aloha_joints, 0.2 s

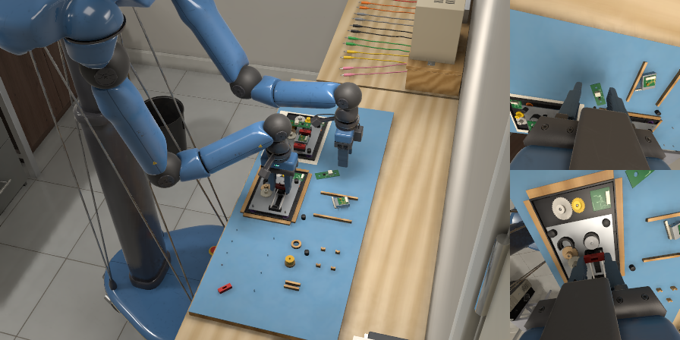R joints -30 6 102 0 -109 -59, 416 -17 71, 0 1 -100, 100 0 0, 35. L joints -10 24 80 0 -105 10, 572 132 88, 0 0 -100, 0 -100 0, 48. Torso joints 720. Base. Camera 821 -1246 1400, -26 67 -70, 95 30 -7
[-0.168, 0.422, 1.401, 0.003, -1.825, 0.173, 0.52, -0.531, 0.112, 1.786, 0.008, -1.896, -1.037, 0.37, 0.720, 0.000, 0.000, 0.000]

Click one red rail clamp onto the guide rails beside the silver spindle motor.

[-0.169, 0.422, 1.401, 0.002, -1.826, 0.174, 0.52, -0.474, 0.073, 1.823, 0.105, -1.839, -1.066, 0.01, 0.720, 0.000, 0.000, 0.000]
